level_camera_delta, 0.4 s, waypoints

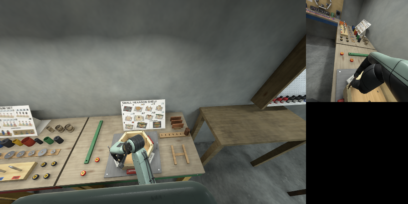R -221 714 238, -8 98 -19, -88 2 48, 1, tips 21 42 148, 22 70 150, 9 54 76, -13 52 67. Base. Head 86 42. Camera 902, 0 67 74, 100 0 0

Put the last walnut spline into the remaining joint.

R501522502499499500499t502517494i502485494m500500500r500499501 B500500500 E500500
